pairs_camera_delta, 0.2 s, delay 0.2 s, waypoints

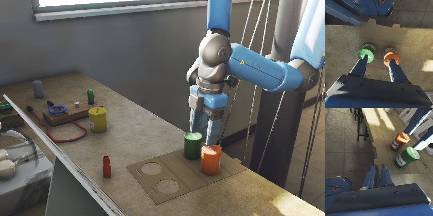R 150 79 965, 13 84 -52, -76 -26 -60, 18. L 107 68 826, -7 91 40, 50 38 -78, 61. Base. Camera 499, 2 -91 -42

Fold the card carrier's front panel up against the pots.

R: position x=+0 y=+11 z=+4 rotation rx=-7.4 ry=-5.8 rz=+11.9 | L: position x=-1 y=+14 z=+6 rotation rx=+1.6 ry=+1.1 rz=-2.4 | base forward=+0 left=+0 turn_left=+0.0
